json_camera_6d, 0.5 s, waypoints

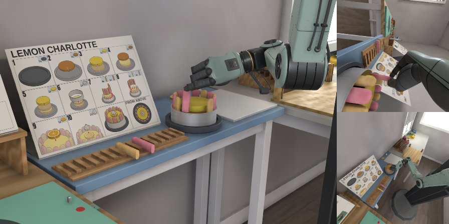R 68 -76 1324, -79 31 53, -54 5 -84, 0, tips 19 44 149, 22 69 150, 8 54 76, -13 52 67. Base. Camera 486, 2 -95 -32
{"arm": {"position": [0.068, -0.076, 1.324], "rotation": [0.292, 0.948, -0.127, -0.542, 0.054, -0.838], "gripper": 0.000, "thumb": [0.019, 0.044, 0.149], "index": [0.022, 0.069, 0.150], "middle": [0.008, 0.054, 0.076], "ring": [-0.013, 0.052, 0.067]}, "base": [0.000, 0.000, 0.000]}

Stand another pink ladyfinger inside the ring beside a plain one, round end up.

{"arm": {"position": [0.060, -0.042, 1.329], "rotation": [0.323, 0.944, -0.070, -0.576, 0.138, -0.806], "gripper": 0.001, "thumb": [0.021, 0.055, 0.146], "index": [0.023, 0.060, 0.147], "middle": [0.008, 0.054, 0.075], "ring": [-0.013, 0.052, 0.067]}, "base": [0.000, 0.000, 0.000]}
